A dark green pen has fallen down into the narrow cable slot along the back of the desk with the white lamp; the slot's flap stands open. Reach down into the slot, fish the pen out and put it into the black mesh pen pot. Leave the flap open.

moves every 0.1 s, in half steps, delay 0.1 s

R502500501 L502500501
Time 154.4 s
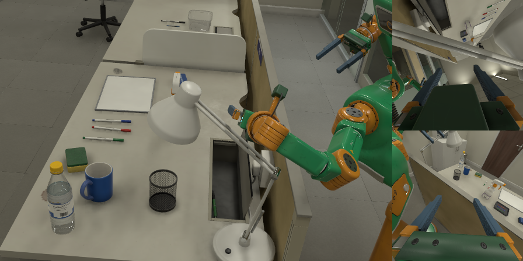C533 R616641582424547456445489583080e690655610 L543640490495537593404472506080e588644445

R502494501 L502494501
R504482501e500482500 L504480501e500482500
R504466501e503466499 L504464501e500464500
R504452499e500454500 L504452499e500454500
R503446499e495448502 L504444499e497450501
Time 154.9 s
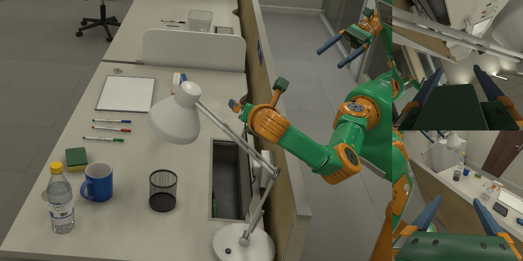C533 R616636582424547456445489583080e690651610 L543634491495537593404473506080e588640445

R502450501e497452501 L503450499e497454501
R502456501e500456500 L502456501e500456500
R502464501e505462498 L502464501e503460499
R504480499e508476496 L504478499e505474498
L504492499e507488498
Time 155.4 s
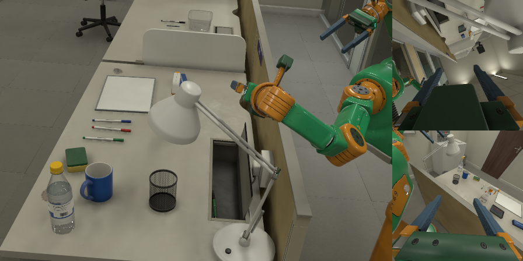C533 R616624582424547456445489583080e690639610 L543622491495537593404472506080e588628446

R504500501 Le498498499
hold
hold
L503502503499500502460
L508514507492498506460
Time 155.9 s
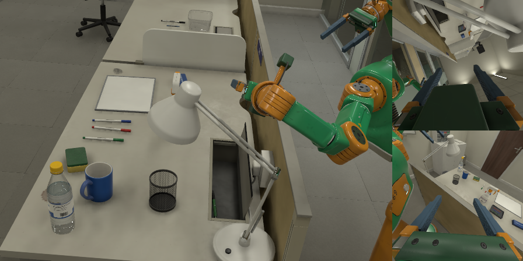C533 R616624582424547456445489583080e690638610 L543622491495537593404472506078e588626445

L515530511483496511460
L519546517476494515476
L518558521473494518500
L518568527469494521500
L517574531469494521500
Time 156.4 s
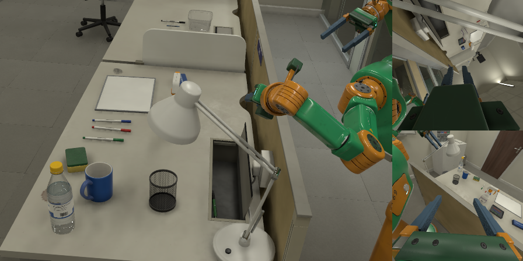C533 R616624582424547456445489583080e690638610 L547634495486553584408462508022e596629443

L515582537471494522500
L511588542474496521500
L507590549479498518500
L502590551482498515500e510512501
L495590551486498510500e489508502
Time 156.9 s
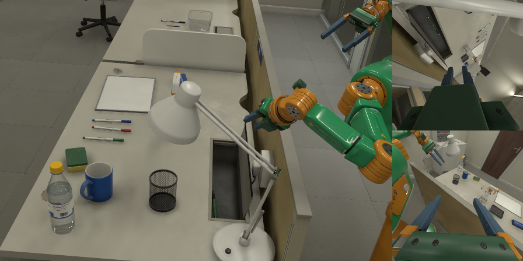C533 R616624582424547456445489583080e690638610 L549657507471566569416447515022e608634441

L490590549488498504500e467500504
L485592550491498497500
L483590549488498492500
L482586547484496486500
L483578545479494480500
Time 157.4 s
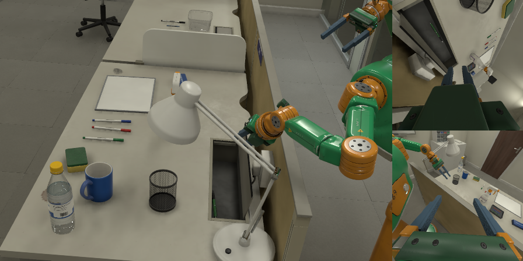C533 R616624583423547456446489583080e690638609 L545681521470573561416450519022e596634443

L484568541474492478500
L486558533471490480500
L489548526470488481500
L494546519470486483500
L494548513470484483500
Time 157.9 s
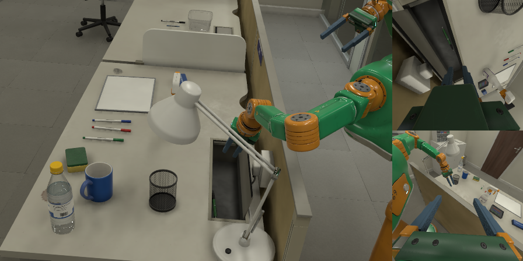C533 R616624583424547456446489583080e690638610 L541698530482591538406472522022e569630459

L494554506472482484500
L493568496474480485500
L492576487479478487500
L494574481489480490500e484514545
L497564478494484494500
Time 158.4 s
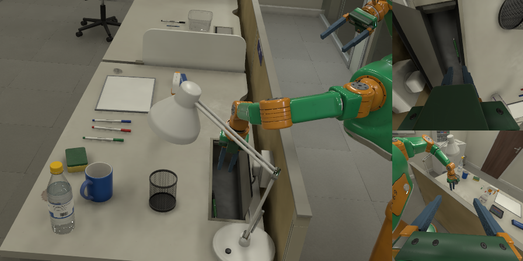C533 R616624583424547456446489583080e690637609 L539713530491598515401489511022e558630478

L499536485499490497500
hold
hold
hold
hold
hold
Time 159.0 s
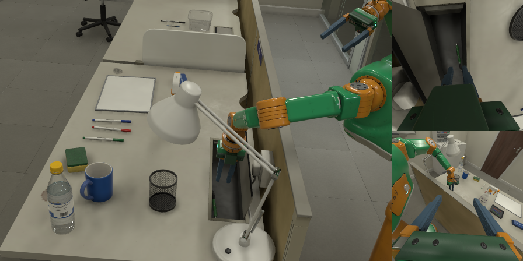C533 R616624583424547456445489583080e690638610 L538722527493599512400492504022e557632482

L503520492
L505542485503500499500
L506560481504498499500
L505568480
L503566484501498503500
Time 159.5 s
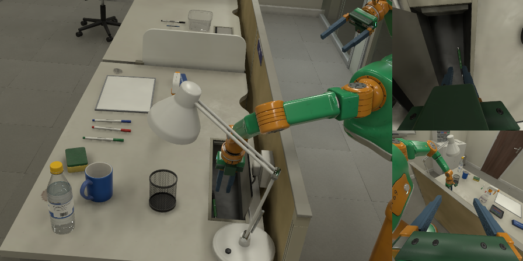C533 R616624583424547456445489583080e690638610 L539732524493599513400493503022e557636483

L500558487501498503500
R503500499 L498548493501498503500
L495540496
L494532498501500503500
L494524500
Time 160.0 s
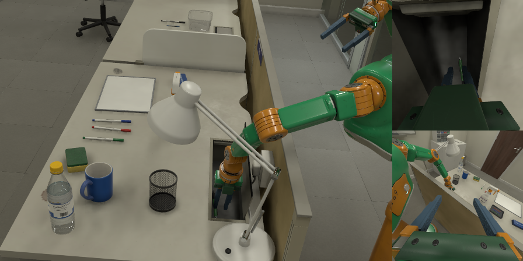C533 R616624583424547456445489583080e690638610 L538746522492599514400492502022e558645489

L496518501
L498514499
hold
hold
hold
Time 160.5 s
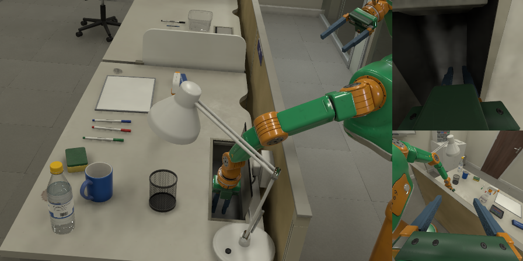C533 R616624583424547456445489583080e690638610 L537750522491599514400491502022e560649491

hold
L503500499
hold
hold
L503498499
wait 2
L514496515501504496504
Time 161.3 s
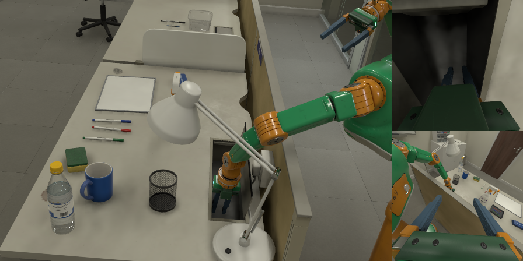C533 R616624583424547456445489583080e690638610 L537750522491599514400491502022e559649491

L523494531503508491500
L527496545503510486500
L527496550503508486500
L528492554505506485500
L525488551505504485500
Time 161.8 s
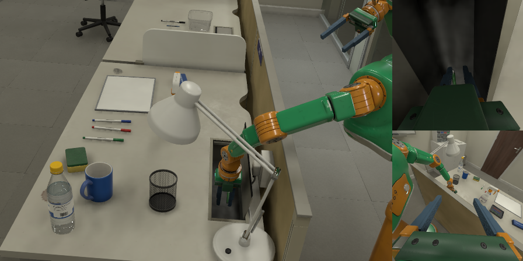C533 R616624583424547456445489583080e690638610 L543749532502599517400501508026e560651495

L519496538505502487500
L514508528503500491500
L507518515
L503522503
L501520496501498503500
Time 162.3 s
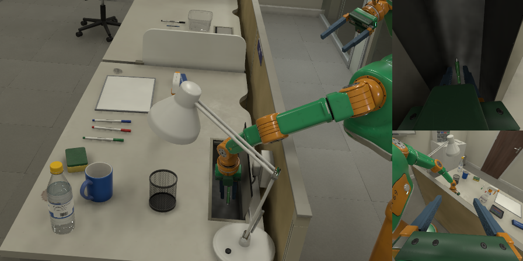C533 R616624583424547456445489583080e690638610 L546751541511598519401510510026e563655502

L499514496
L499506496
hold
hold
L503500499500500500474
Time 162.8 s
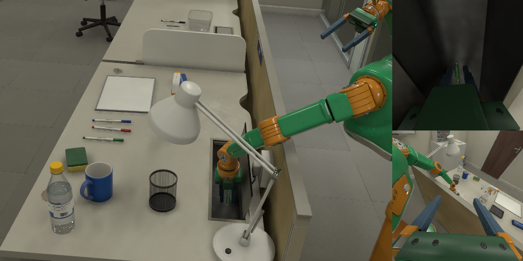C533 R616624583424547456445489583080e690638610 L546753540510598519401509509026e565658503

hold
hold
hold
L500492500
L500478500
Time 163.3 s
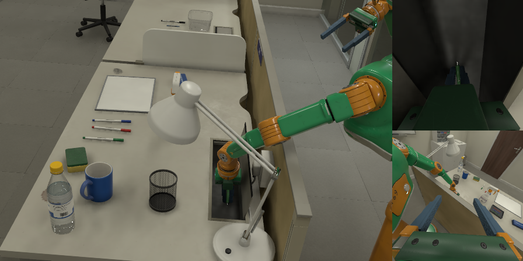C533 R616624583424547456445489583080e690638610 L546753540510598519401509509010e565658504

L500464500
L500450500
L500438500
L496424499499502497500
L489416494496502499500e481442476
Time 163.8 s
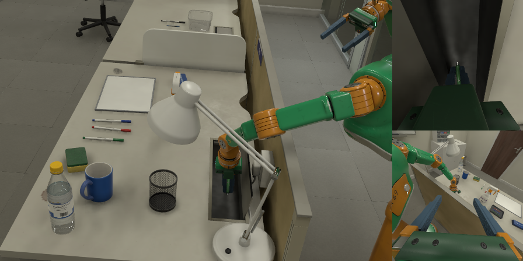C533 R616624583424547456445489583080e690638610 L545741540510598519401508509010e559649498

L483412488493502502500e484442480
L480418485490502505500
L478434484488502504500
L483456488490502503500
L492480493
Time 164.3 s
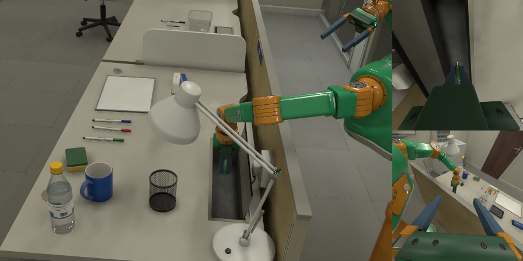C533 R616623582424547456445489583080e691637609 L540721537507599512401506510009e556636491

L499494497
L503498499499500502500
hold
L503500499
L494492494495502502500
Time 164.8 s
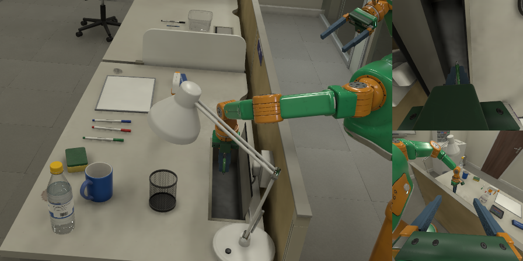C533 R616624583424547456445489583080e690637609 L539719537506599511401505510008e556634491

L481476483489502509500
L468460470480502514500
L459452460475502519500
L452448454469504521500
L451448452469504523500
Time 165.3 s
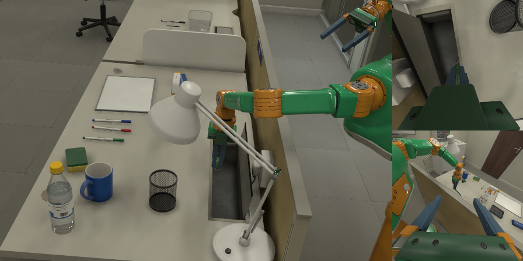C533 R616624583424547456445489583080e691637609 L531710530495600496401495512008e555630491

Re497500501 L453446452468502525500e499472515
L455444451468500525500
L457444452466500524500
L459444452467500523500
L461444453467500523500
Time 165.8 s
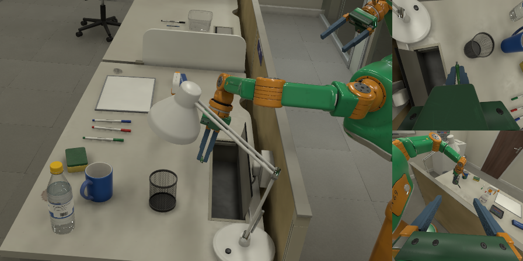C533 R616624583424547456445489583080e690637610 L518696518474591469404479517008e555624493

L462444455467500523500
L464444456466500524500
L468446457467500523500
L470448458467500523500
L470450458467500523500
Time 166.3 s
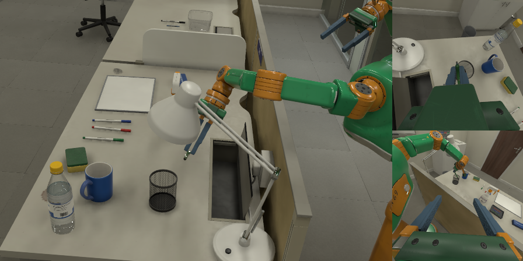C533 R616624583424547456445489583080e690637610 L508681506457572445410466526008e555621496

L473456461466502520500
L474462464466502518500e499518510
L476474471470504515500
L480490478475506512500
L487500487483508507500
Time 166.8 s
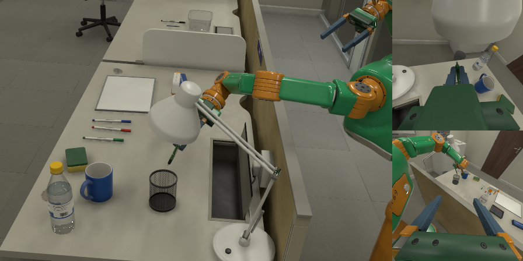C533 R616624583424547456445489583080e691637609 L501672497446545429416461539008e555623499

L496502492493504502500
hold
hold
hold
L496498499492506499500e499514496
L490500499485514499500
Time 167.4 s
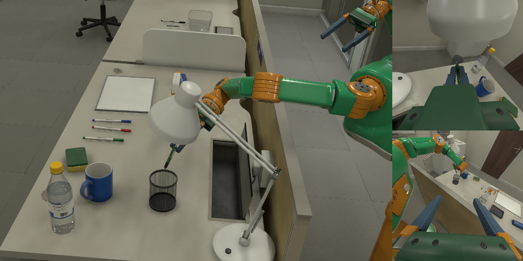C533 R616624583424547456445489583080e691637609 L499672496444540428418462543008e555624500

L489526502487518495500
L489556507491520490500e502538501
L487570508491524490500
L484572509489528490500
L486566510489526490500
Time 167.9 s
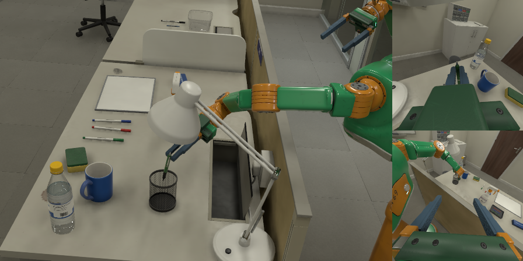C533 R616624583424547456445489583080e691637610 L496682497434535433425472560008e555633500

L490558509491524490500e507538498
L493548508494520494500e508536496
L494538504495516496500
L499528504497512497500
L501520504497508497500
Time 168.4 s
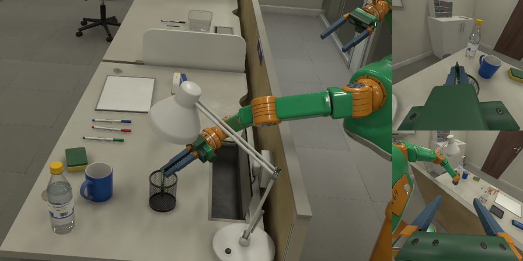C533 R616623582424547456445489583080e691637610 L492696500424534444437483576008e557642501

L501510503499504497500
hold
hold
L503498499500500500524
hold
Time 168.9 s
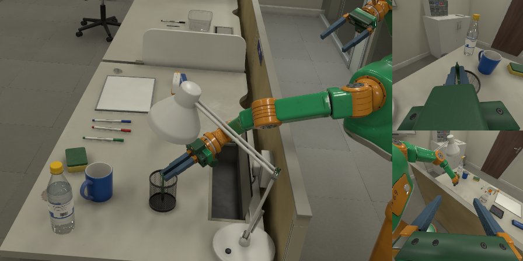C533 R616624583424547456445489583080e691637610 L492699500423534447439485578008e557643501

hold
hold
hold
L509492505
L518482510
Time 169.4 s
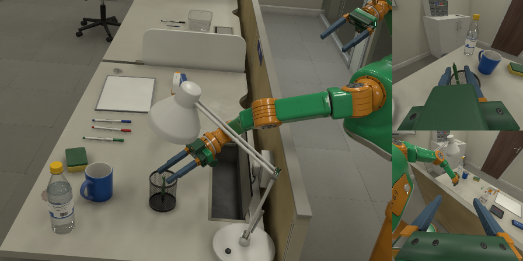C533 R616624583424547456445489583080e691637610 L492699500423534447439485578032e557643501

L525476515
L526474515
L532468517
L537462523
L540460524
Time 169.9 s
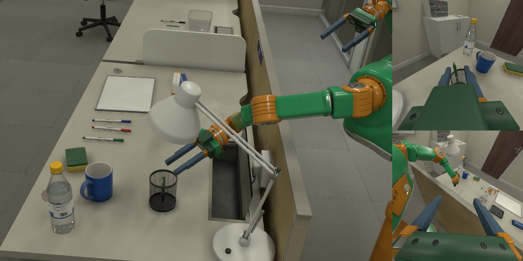C533 R616624583424547456445489583080e691637610 L498693505423535447440485578032e556639499

L542458527
L537462523
L530468519
L518482510
L508494503
